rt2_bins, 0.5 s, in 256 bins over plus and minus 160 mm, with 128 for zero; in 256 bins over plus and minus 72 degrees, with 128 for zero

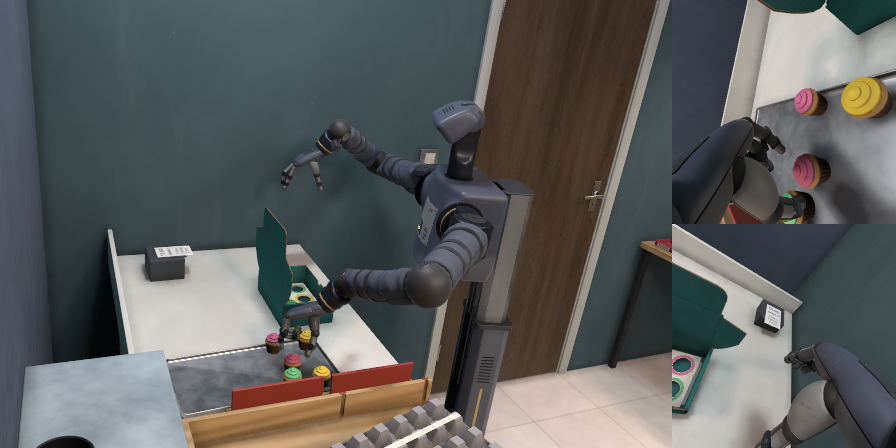R 465 -308 316, 0 0 -100, 100 0 0, 96, tips 15 -12 123, 21 106 124, 4 106 125, -13 107 122, -28 104 102. L 481 274 74, 17 37 -91, -91 42 0, 38, tips 15 -10 124, 15 -83 125, 6 -43 74, -10 -41 66, -21 -39 60. Base. Camera 567 1614 932, -11 -93 -36, -99 8 10

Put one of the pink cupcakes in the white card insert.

0 128 128 128 128 128 128 0 128 128 128 128 128 128 128 128 128 128 128 128 128 128 128 128 128 104 127 128 128 156 128 128 128 128 128 128 128 128 128 128 128 128 128 128 128 128 128 128
